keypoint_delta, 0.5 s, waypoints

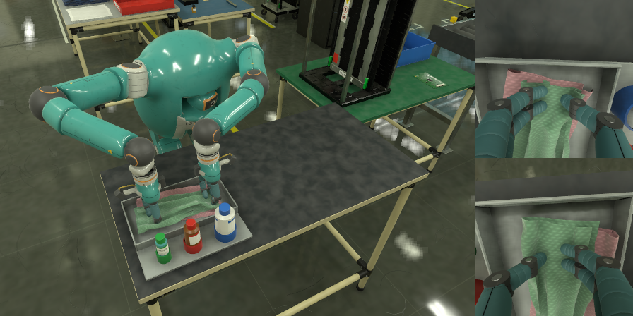R -229 766 634, 0 100 0, -44 0 90, 19, tips 0 -19 145, 12 17 147, -12 18 147. L -71 764 702, 2 100 -5, 44 -5 -90, 18, tips 0 18 146, 12 -17 146, -12 -17 146. Base. Camera 798, 1 66 76, 100 -1 0

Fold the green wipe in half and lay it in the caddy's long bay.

R502502497498500503502500495t500499500i500500500m500500500 L500502500502500496498500504t500501500i500500500m500500500 B500500500
